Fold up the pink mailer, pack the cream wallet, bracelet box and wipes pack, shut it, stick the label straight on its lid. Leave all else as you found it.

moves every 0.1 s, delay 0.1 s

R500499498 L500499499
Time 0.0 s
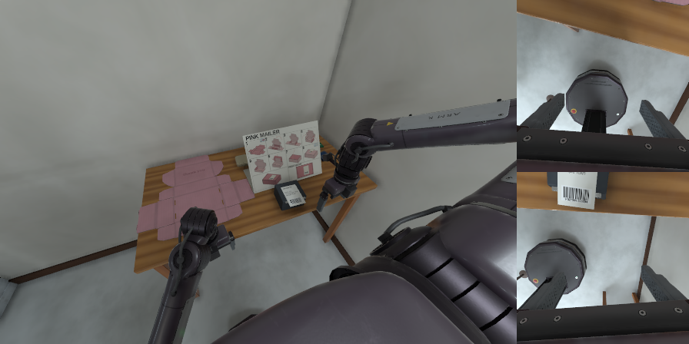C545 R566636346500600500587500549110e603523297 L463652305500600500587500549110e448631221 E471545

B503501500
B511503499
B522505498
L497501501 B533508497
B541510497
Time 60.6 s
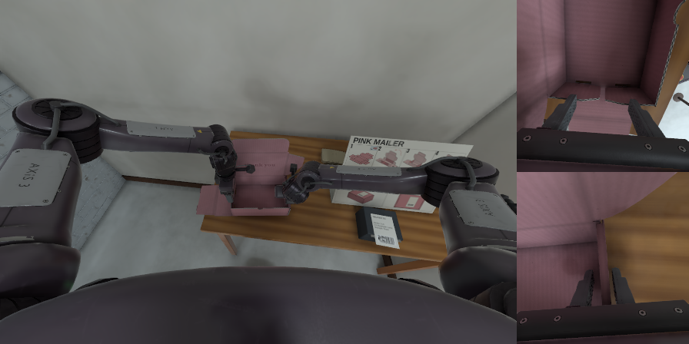C555 R528672343499590543600501501026e596577297 L470663338500600501500501400075e414555309 E500555

R500473493484500499500e493485510
R500477493482500499474
R499486493483501497500
R497496495486501494500e476491516
R498509497492500495500e479493513
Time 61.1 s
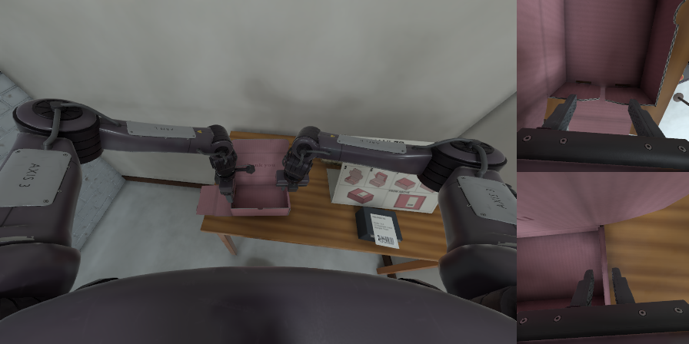C555 R528658339501599515600499501026e592570302 L470663338500600501500501400075e414555309 E500555

R499518499e489501505
R500519499e495506501
R501516500
R502516500
hold
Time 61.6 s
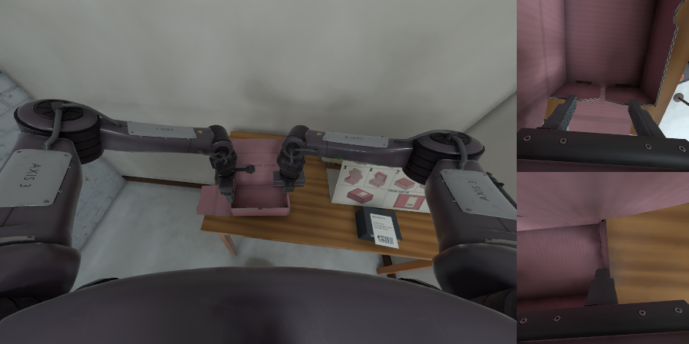C555 R527663339505600508600495501000e586569306 L470664339500600501500501400075e415556309 E500555

R502513500
R502510500
hold
R501509500
hold
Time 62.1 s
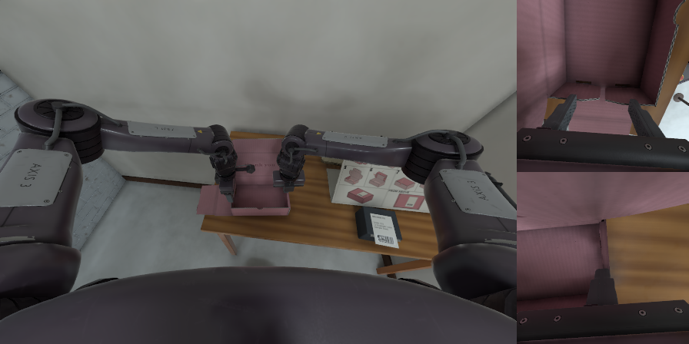C555 R527662339506600507600494501000e585569306 L471664339500600501500501400075e415555309 E500555

hold
R501498501500500501540 L495498497499495500535
R500489502500499501540e503489501 L491485497498489500500
R500486502501499501540e504484501 L490481497498480499500
R500490497501500502540e503489500 L488484494498473499500
R500497496500500503540 L486490493498470499500
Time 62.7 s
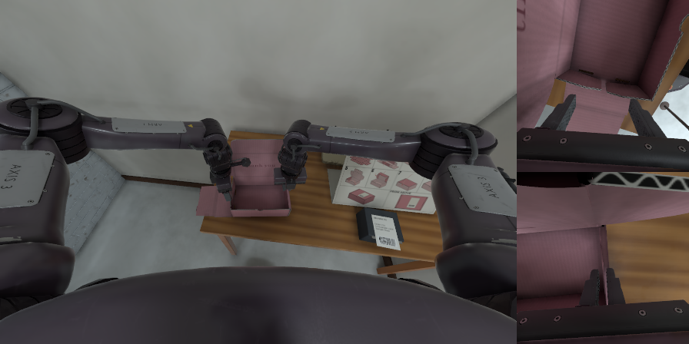C555 R527658338504600507600496502017e587564304 L467658335501600498523498403077e410553304 E500555

R500502498500500502540 L486492495497469499500
R499510500500500501540 L486495498497469499500e487502492
R496518500500500501527 L485497500498469499500e487503493
R493524499 L483498500498469499500e486504492
R490526499 L481500499499469499500
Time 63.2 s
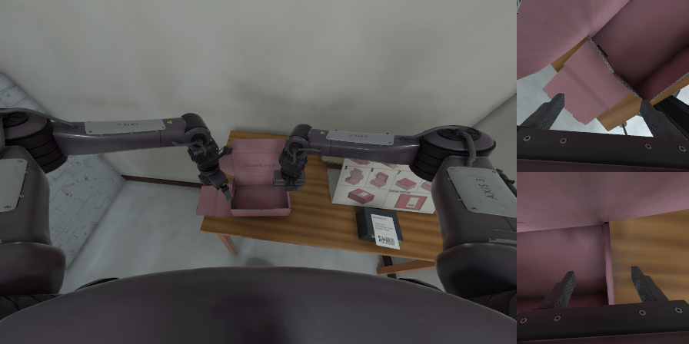C555 R526663338501600507600499501080e587566304 L459654335505600495574493433110e401554300 E500555

R488527498 L480503500500470500500
R489527498 L480505501500470500500
R492524499 L482507502500469499500
R494520499 L484510502500471499500
R497519499 L486518501500479500500
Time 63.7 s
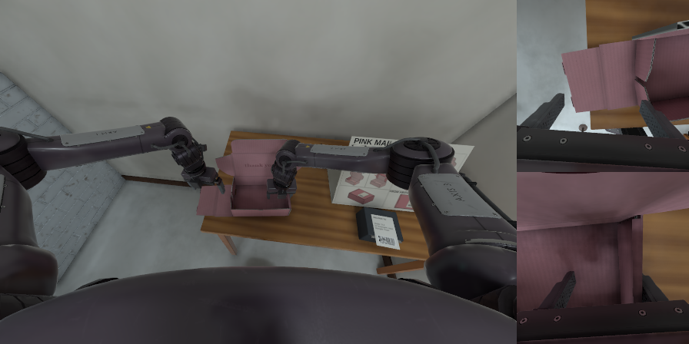C555 R521678338501600507600498501080e580574305 L448657336509600499599491486110e392558293 E500555

R499517498 L489526501500488501500e503509502
R501513499 L494532500500495502500
L498535501500499502500
L499533501500500502500
L499527501
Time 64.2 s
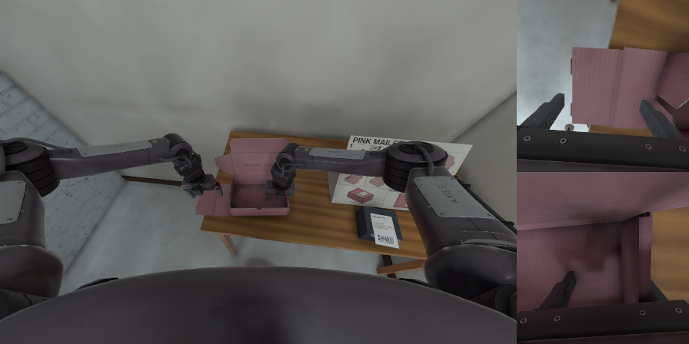C555 R519680340498600507600502502079e579577306 L444673338506600500600494502110e393564294 E500555

L500520500
L501513500
L502506500
L504501500
L505499500
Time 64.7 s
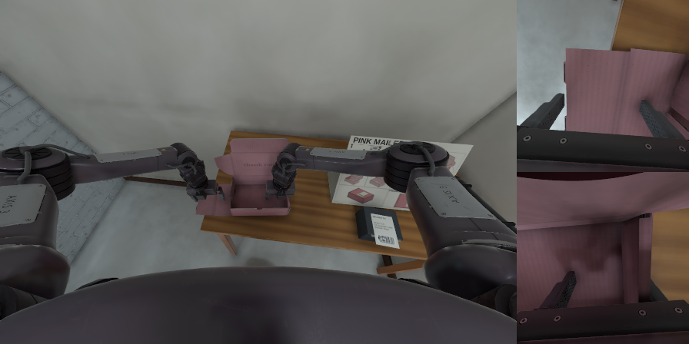C555 R520680340498600507600502502079e580577306 L444681338505600500600495502110e396570296 E500555

L504499500
hold
L503499500
L503497500
L503494500
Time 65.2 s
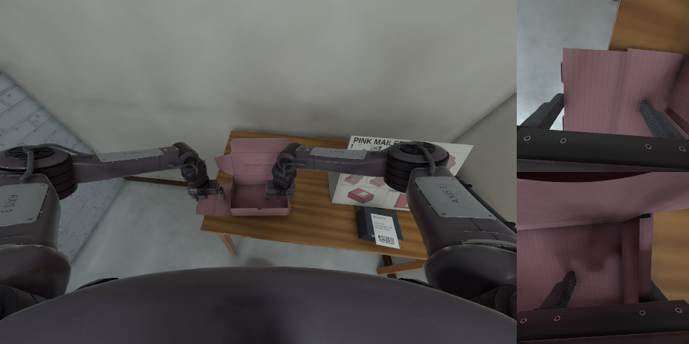C555 R520680340498600506600502502079e580577306 L445680338505600500600495502110e397570296 E500555

L503490500
L504487500500500497500
L506484500500500495500e494491497
L508481500500500495500
L511480500500500495500
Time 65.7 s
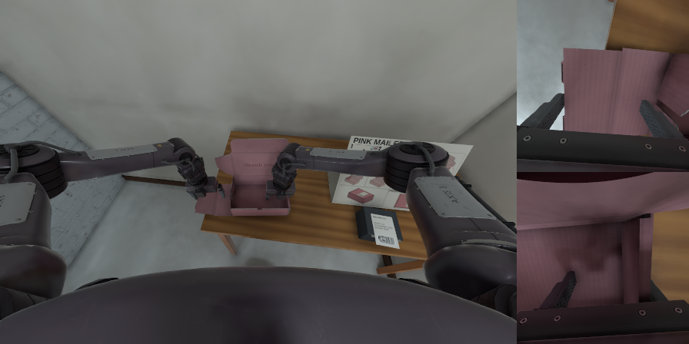C555 R520681340498600506600502502079e580577306 L446674338508600500600492502110e394567295 E500555

L514480500500500495500
L516483500
L518486500499501500500
L520490500499501505500
L522495501500500510500
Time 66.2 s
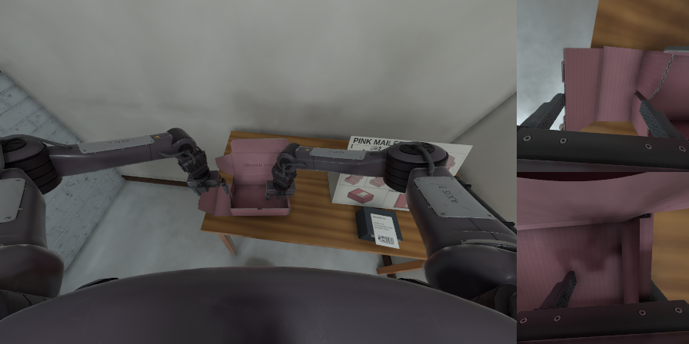C555 R520681340498600507600502502079e580577306 L452665338509600500600491502110e394564295 E500555

L522499501500500514500
L522502501500500515500
L522505500500500513500
L522506500500500509500e541504516
L522504500500500498500e517502506
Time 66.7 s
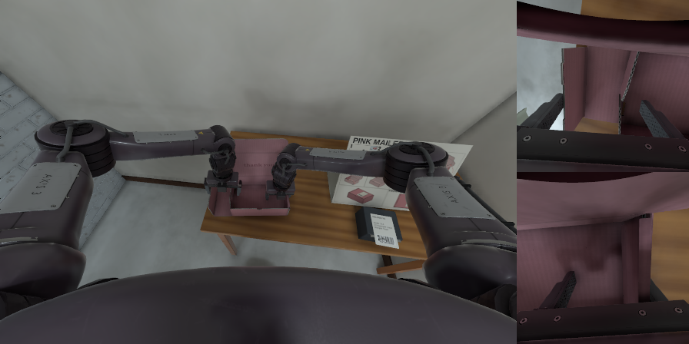C555 R519681340498600506600502502079e579577306 L463666338484599499599516502110e414565307 E500555

L522502500500500486500
L519503500500500480500
L515504500501500478500
L510507500501500477500
L505509501500500479500
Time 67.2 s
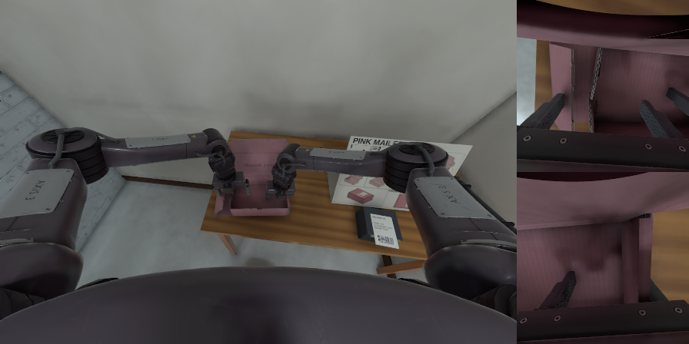C555 R520681340498600507600502502079e579577306 L474668338512599500599488501110e409567305 E500555

L502509501500500483500
L500508500500500488500
L499508500
L499508500
L499506500
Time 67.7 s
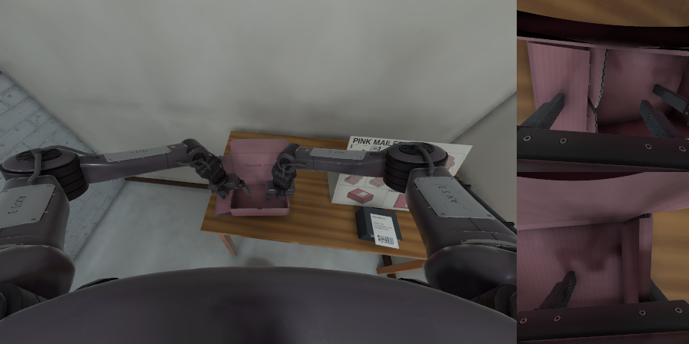C555 R520681340498600507600502502079e579577306 L475672338534594500594466501109e399572297 E500555

L497501500
L487487500500500502500e494489499
L477476500500500505500e489481497
L469483499500500509500e491484497
L468499499499500512500e499492501
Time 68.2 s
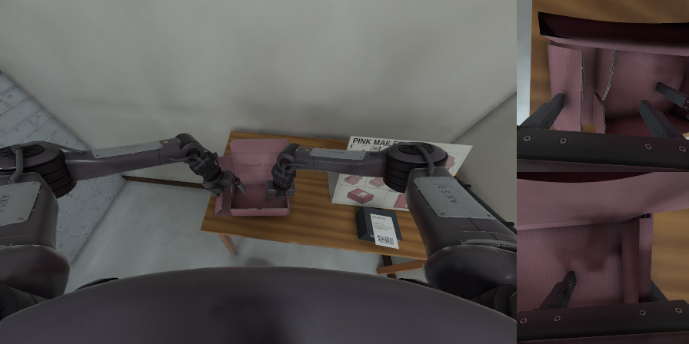C555 R520681340498600506600502502079e579577306 L468666338529596501596471501110e396569296 E500555

L480516500499500513500e513501510
L495527501500500513500e524508516
L502527500500500510500e524511514
L503521500500500506500e518510509
L501518500500500505500e515508507
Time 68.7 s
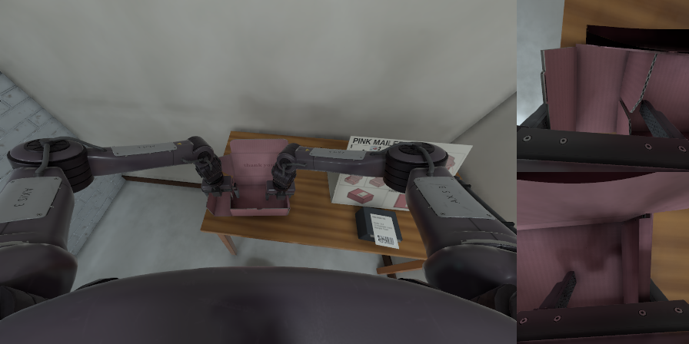C555 R519681339498600506600502502080e579577306 L462676338508600500600492502110e402569300 E500555

L500516500500500504500
L500510500
hold
hold
L503500500
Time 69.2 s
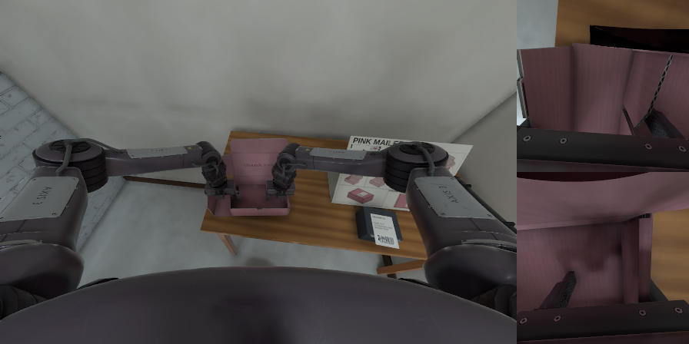C555 R519681340498600507600502502079e579577306 L462681338504600500600496502110e407572303 E500555

L506499500500500498500
L508499501500500497500
L507499501
L506500500500500498500
L504499500
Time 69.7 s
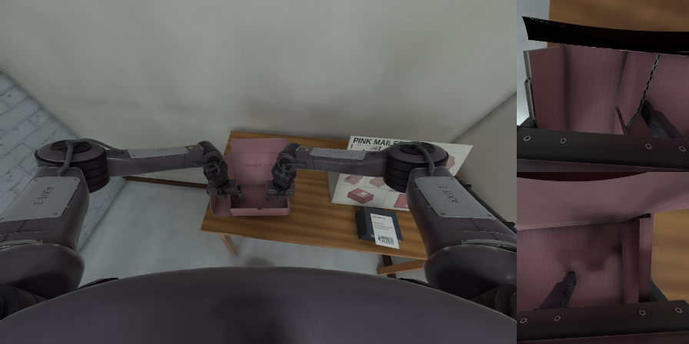C555 R520681340498600507600502502079e579577306 L465680338506600500600494502110e408573303 E500555

L504495500500500494500
L503490500500500489500
L503486500500500485500
L504483500501500484500
L505481500501500484500
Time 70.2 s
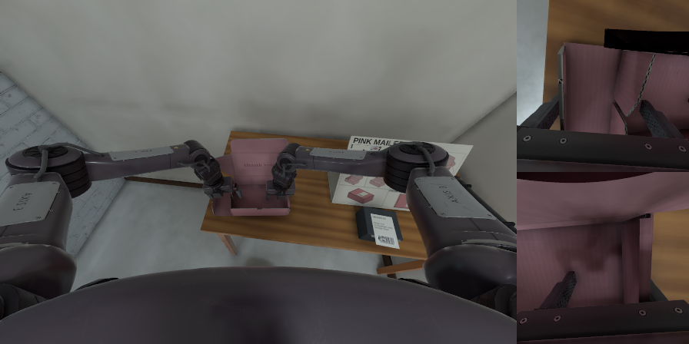C555 R520681340498600506600502502079e580577306 L465676338522598500598478502110e401572299 E500555

L506480500500501485500
L507480500501500486500e484494487
L509480500502499487494
L511480500503499488500
L512482500504499489489
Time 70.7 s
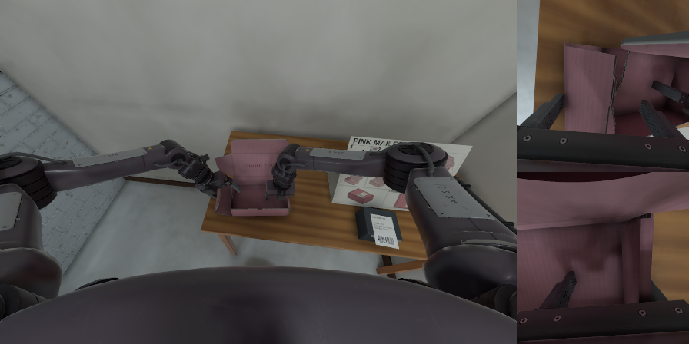C555 R520681340498600507600502502079e580577306 L466666338545589503589455502110e390569290 E500555

L513485501504498489500
L516488501504498488495
L518492502504498489500
L520496502504498491492
L522501503504497494500
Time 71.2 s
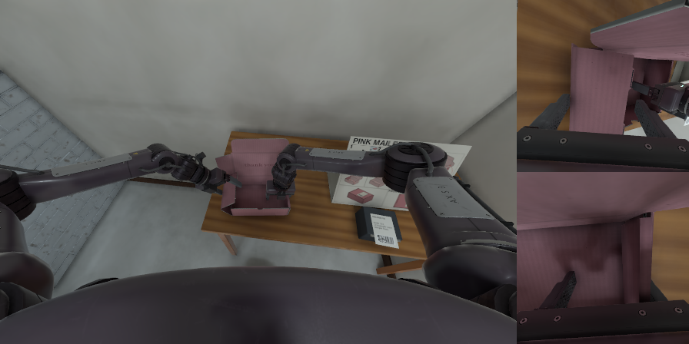C555 R520681340498600507600501502079e580577307 L472658339558581511581441502088e384569284 E500555

L520506503505497496489
L514510503506497498500
L505511504506496499492
L502505502506496500500
L503503501506497503493
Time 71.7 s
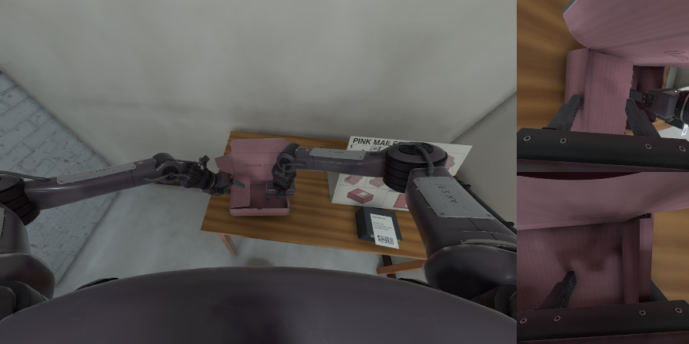C555 R520681340498600506600502502079e580577306 L477660339558578522580440502067e384572282 E500555

L503505501504498509500
L504506502503498514496e512498517
L503508502502499516500e517497522
L503508502502500517493
L501510502502499517500
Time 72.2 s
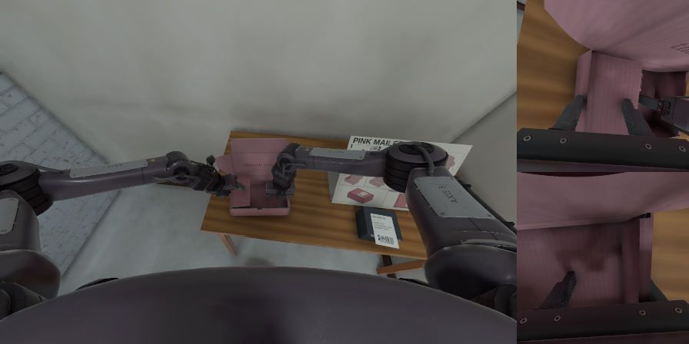C555 R520681340498600507600502502079e579577306 L476662340537589529592461502052e388572287 E500555

L501513502502499517493
L499515502502500517500
L500517501502500517497
L498519501502500517500
L497519501502500515500e533506517
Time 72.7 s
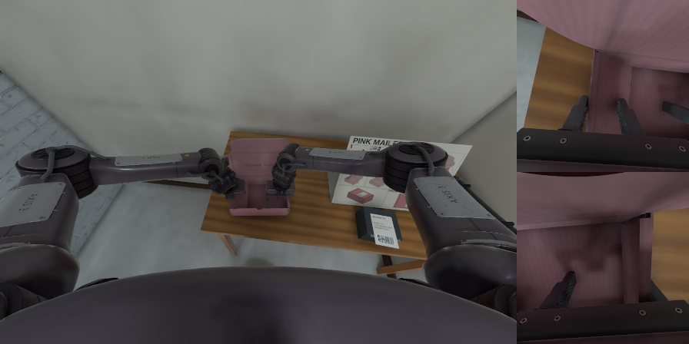C555 R520681340498600507600502502079e579577306 L475669341505594533600494502042e402574299 E500555

L494518501502500513500e527507512
L493516501502500510500e520509506
L494515500501500506500e513507503
L496512500501500503503
L497507501500500502500
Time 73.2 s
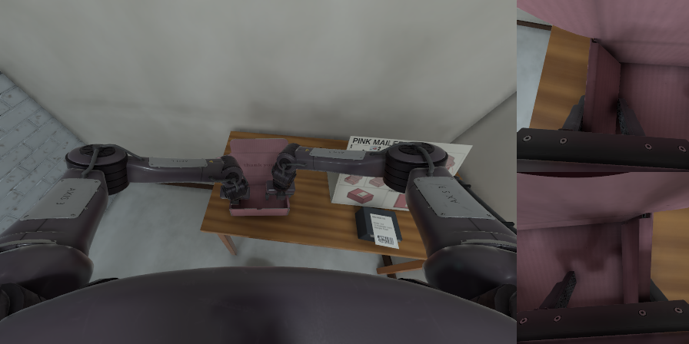C555 R519681340497600507600502502079e579577306 L473677341487593536599513502041e415578305 E500555

hold
hold
L499500500500500500460
L499500500500500500460
L499500500500500500460
hold
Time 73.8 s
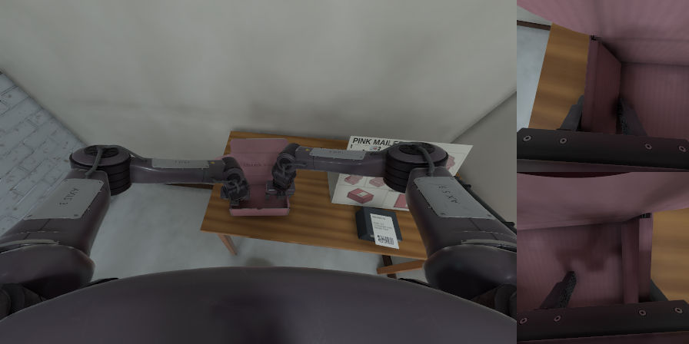C555 R519681340497600507600502502079e579577306 L472679341486593535599514502045e416578305 E500555

L498500500500500500460
L499500500500500501490
L503501500500500503490
L506502500500499503493
L506502500500499503493
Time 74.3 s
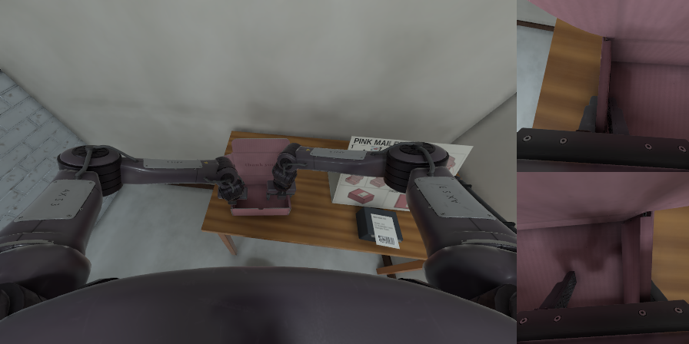C555 R521681340499600507600501502079e580577306 L471678341491593536600509501014e413577304 E500555

L503501500500499502490
L499500500500499498472
L501500500500500495500
L503500500500500495500
L502500500500499497500
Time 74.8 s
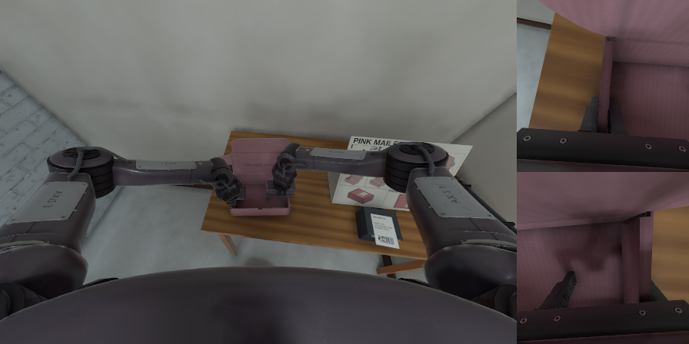C555 R520681340498600507600502502079e580577306 L471678341496593536600504501010e410577302 E500555

L501499500500499498500
L500500500500500498500
L500500500500500498500
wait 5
L499500501
hold
hold
L498500503504500499508
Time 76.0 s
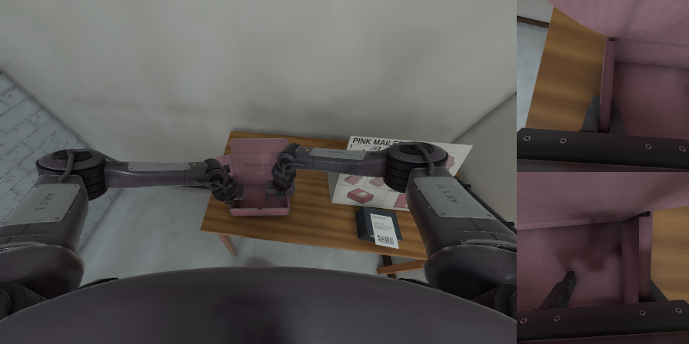C555 R519681340498600507600502502079e579577306 L471678341500593536600500501009e405577300 E500555

L498500505509500499500
L498501506513500500500
L498502506514500500508
L498506504509500500500e501501500
L498511501503500500508
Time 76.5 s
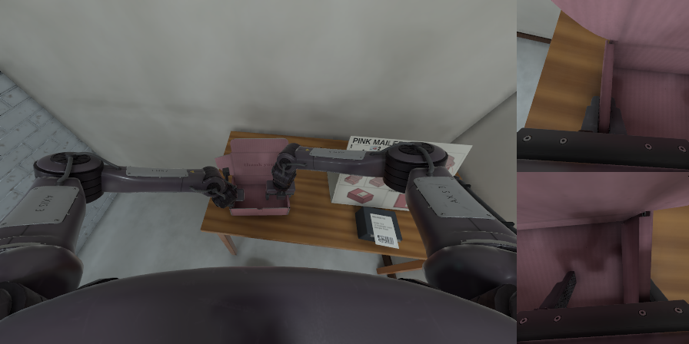C555 R520681340498600507600502502079e579577306 L471678343500588548600499501010e404577299 E500555

L498515500
L497518500
L497518501502500501500
L497517501
hold
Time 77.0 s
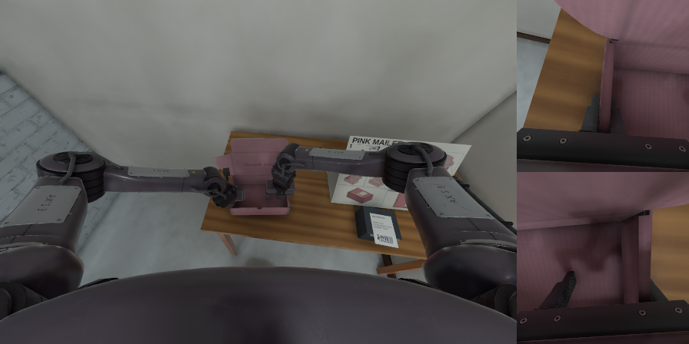C555 R519681341498600508600502502079e579577307 L471679344500588548600500502009e405578301 E500555

hold
L498510501503500500516
L498504501
L498503501
L498500501503500501500
L499488500498500500500e499494501
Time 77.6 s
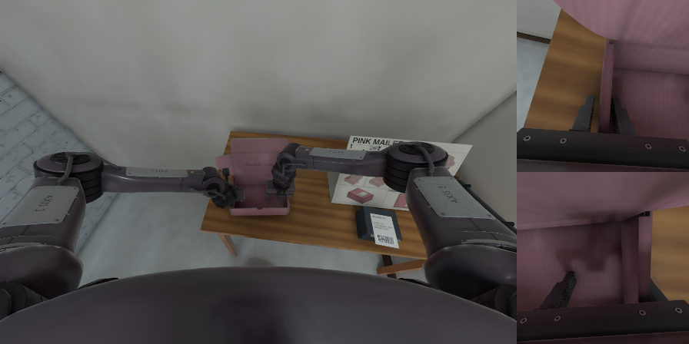C555 R519681340498600507600502502079e579577306 L471678343500588548600500502025e404577300 E500555

L499473498492500500500e497486503
L500466497488500500500e499484505
L500468495486500500500e501484506
L500472493484500500500
L500476493482500500474
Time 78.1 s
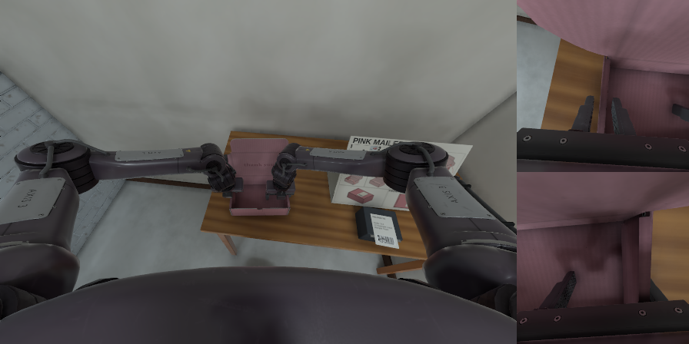C555 R519681340498600507600502502079e579577306 L470664341500595530600500502025e403571301 E500555

L501486494483500503500
L502497495486500505500e525491515
L502509497491500504500e522493512
L500518499e512501505
L498519499
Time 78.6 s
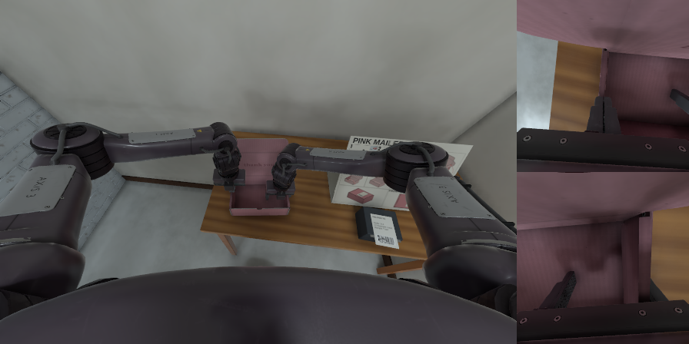C555 R519681339498600507600502502080e579577306 L471661338495600506600505501000e412566306 E500555

R501509498 L498517499
R502500498 L498518500
R504487498 L497516499
R508468501 L497508499
R512456502500499500500 L497498499
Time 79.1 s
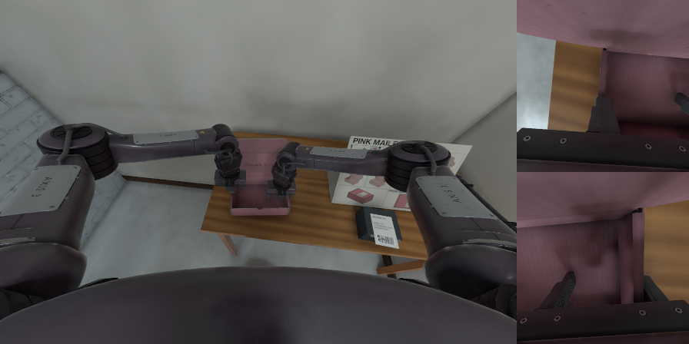C555 R521677339500600507600500501080e580576306 L472662339495600506600505501000e413567307 E500555

R513456499500496500500 L496488499501505499500
R513458497500492500500 L496479499502510497500
R511462497500487500500 L496476497501513496500
R509468498500485500500e511481497 L496478497500514496500
R505482499500490500500e505487499 L498487499500509498500
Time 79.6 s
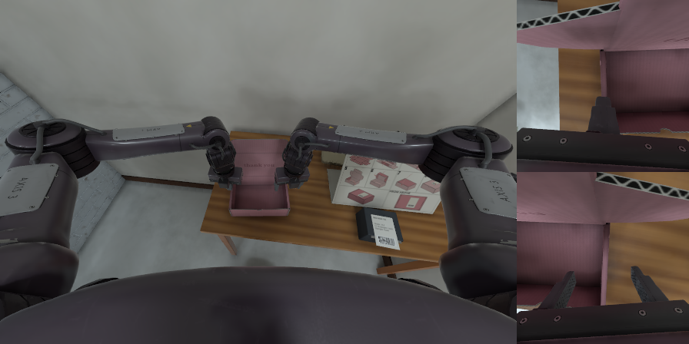C555 R528654338499600507599500517080e591564303 L470654337500600507599501486000e408563304 E500555

hold
hold
hold
hold
R500499498
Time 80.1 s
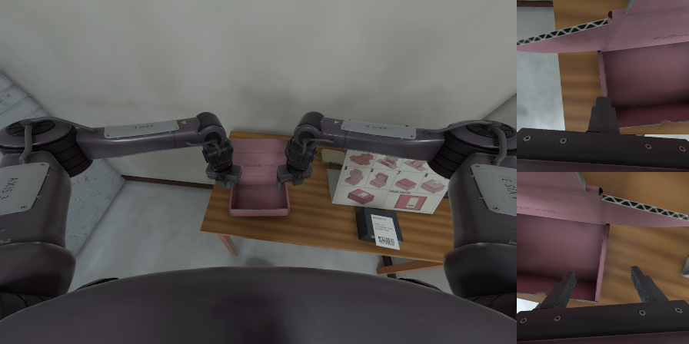C555 R529652338498600507597500522080e593561302 L470652337501600506598500481000e405561302 E500555

R500499497 L500499498
R500499497 L500499497
hold
hold
R518492498499493499523e509485496 L493494498500511499540e494493497
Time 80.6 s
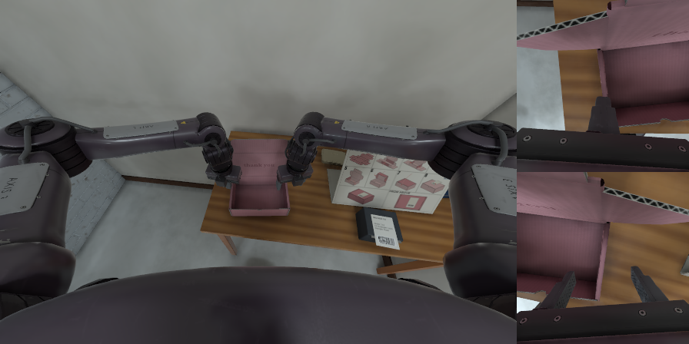C555 R529651338498600507597500522080e593561302 L470651337501600507598500481000e405561302 E500555

R536484497497486499500e520477489 L486488496501522499540
R542481496497483499500e525479483 L484486494501525499540
R541482495497483499500e520477484 L484486494501525499540
R541481497497484499500e515471485 L484486495501525499540
R538483498497485498500e513477486 L484487495501526499533
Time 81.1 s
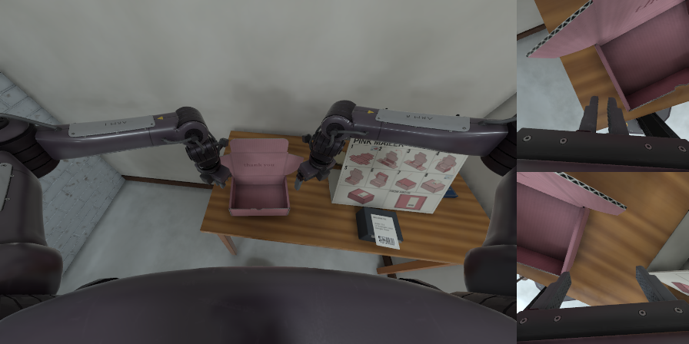C555 R548643337499600502588500548101e603550295 L462645335506600507582499443020e397556298 E500555

R523490498498491499500e507491492 L484487495500526498500
R507497498499497499500 L484486496501525498500
L483486495501525499500
L483486495501525499500
L484486495501526499500
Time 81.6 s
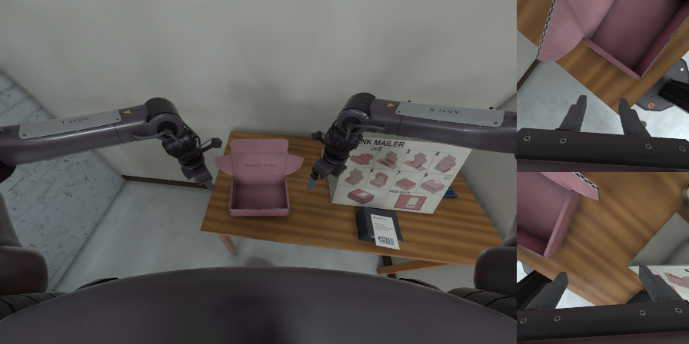C555 R556640336500600499582500557103e607544291 L453638333511599504546498411046e388551289 E500555

L484486495501526499500
L484487494501525499500e494485490
L485487495501523499500e495483491
L490491497500515500500
hold
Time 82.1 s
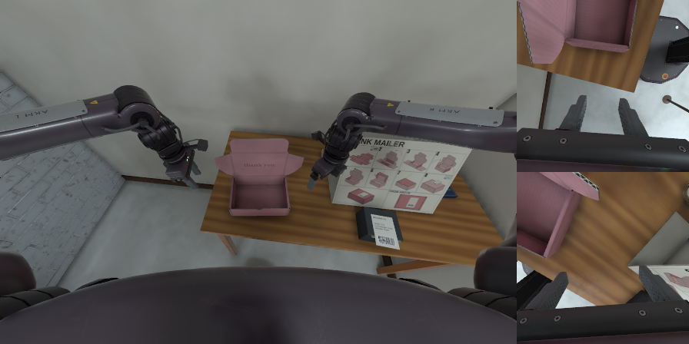C555 R556640336500600499582500557103e607544291 L445630331515599500502500400046e382545282 E500555

hold
hold
hold
hold
B500498503
B498491510
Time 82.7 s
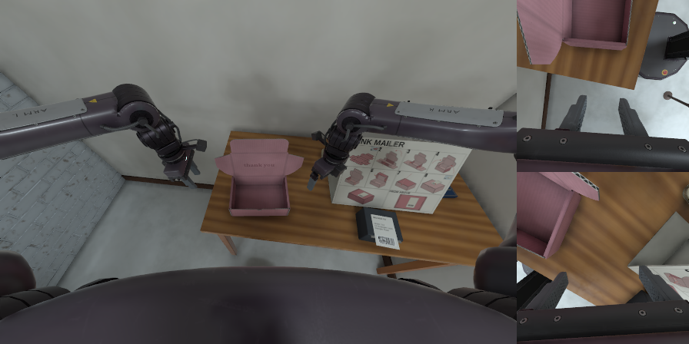C555 R556640336500600499582500557103e607544291 L444630331514599499500499400046e382544282 E500555

B496481521
B495472533
B494463543
R503500498500500501500 B493455550
B492449558
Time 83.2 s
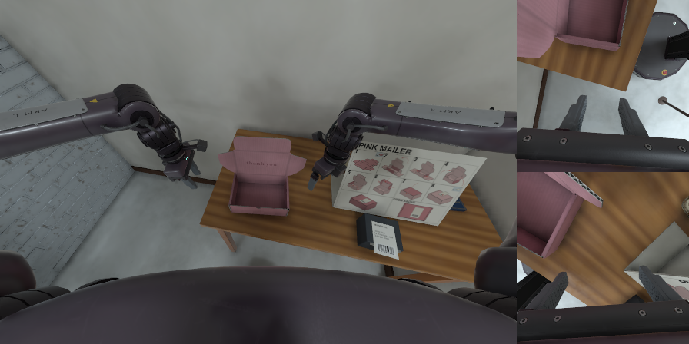C555 R557639336501600499582500557103e609544290 L445631331514599499500499400046e384544282 E500555

B492444564
L500500499 B492440568
B492438571
B492438572
B492439570
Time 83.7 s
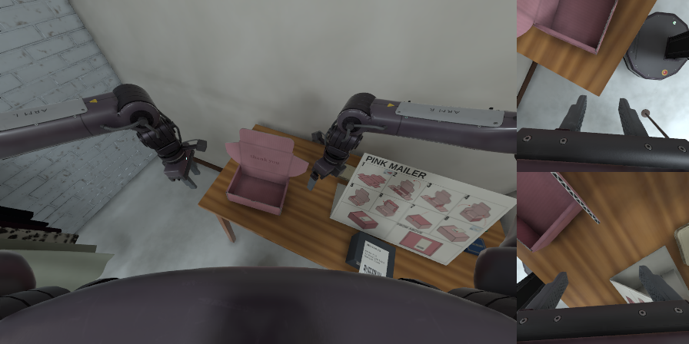C555 R556640337500600499582500557103e608544291 L445631331514599499500499400046e383544282 E500555

B492441567
B492446562
B493451557
B494458549
B495466540
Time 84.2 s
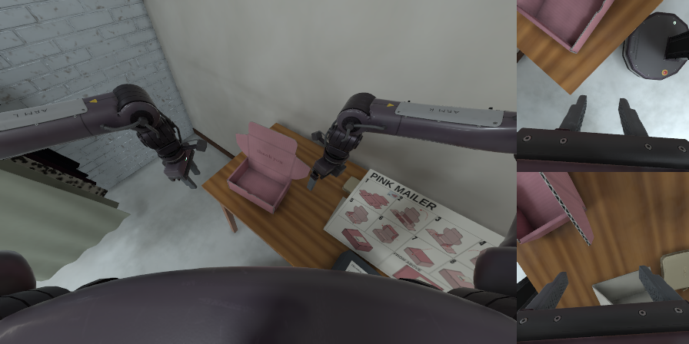C555 R556640337500600499582501557103e607544291 L444630331514599499500499400046e382545283 E500555

R498499500 B496475529
B497484518
B498493508
hold
hold
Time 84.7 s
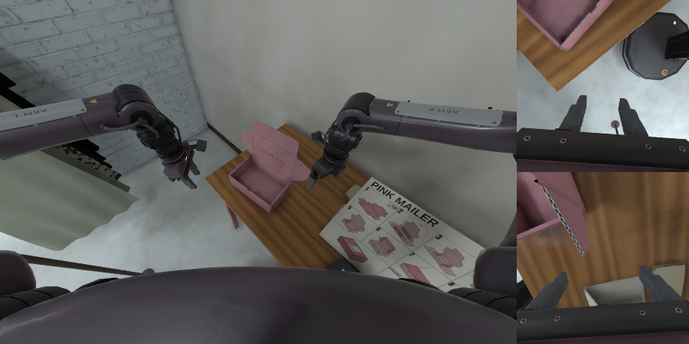C555 R555640337500600499582501557103e606544291 L444630331514599499500499400046e381545282 E500555

hold
hold
hold
R520490508
R538481517e507488490
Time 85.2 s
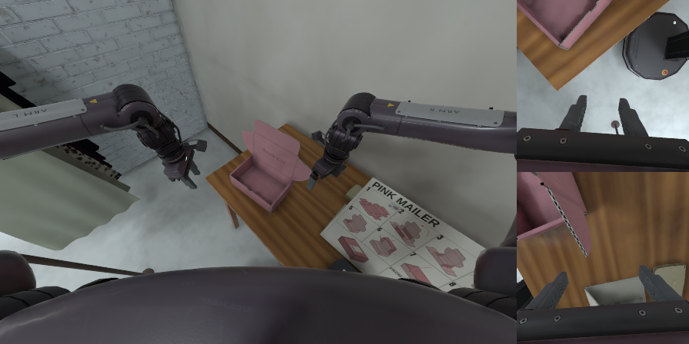C555 R556640336500600499582501557103e607544290 L445631331514599499500499400046e382544282 E500555

R545482521e505485491
R546489522e503492495
R547499522e501499499
R547509520
R546518515500499499500
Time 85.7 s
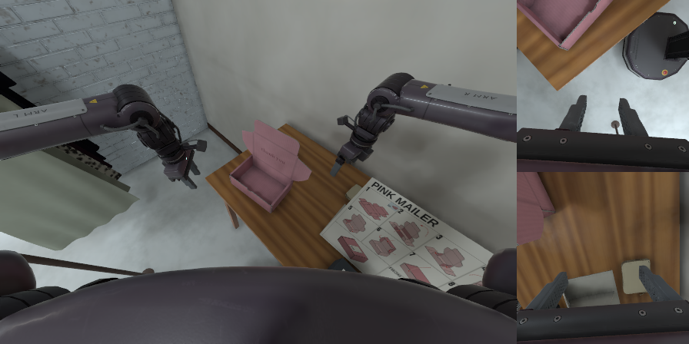C555 R580634348499600499582501557103e611540286 L445631331514599499500499400046e382545282 E500555

R543525509
R539532500
R533537490
R526540481502500500500
R521541476
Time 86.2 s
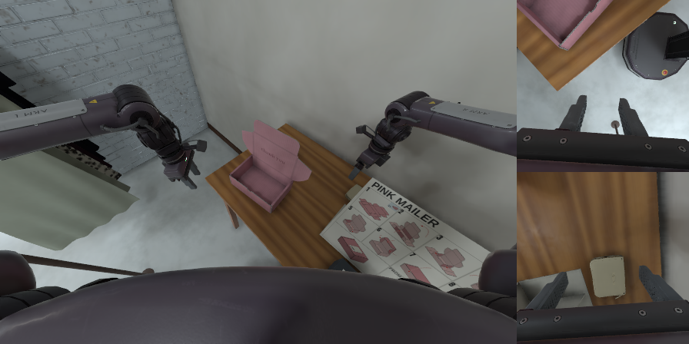C555 R602649351500600498581501558103e612547285 L444631331514599499500499400046e382545282 E500555

R517541472
R513538473e508522487
R507523483e505518493
R502507494
hold
